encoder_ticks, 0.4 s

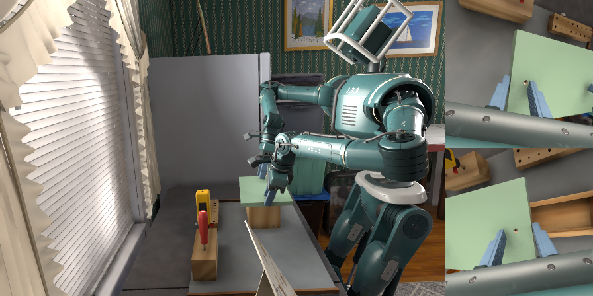R joints 97 30 -111 118 -110 59 -85, 413 -35 962, 26 23 -94, 3 -97 -23, 46. L joints 67 64 -78 122 76 -63 53, 420 184 961, 23 -35 -91, -11 -94 33, 31. Torso joints 448. Base. Camera 555 1122 1351, 0 -97 -23, -100 1 -4
3154,2387,789,3393,798,2720,1085,46,2811,2776,1158,3436,2917,1335,2653,31,448,0,0,2048

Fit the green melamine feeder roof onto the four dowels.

3186,2611,727,3485,802,2659,936,44,2815,2572,1134,3440,2794,1284,2860,30,449,0,0,2048
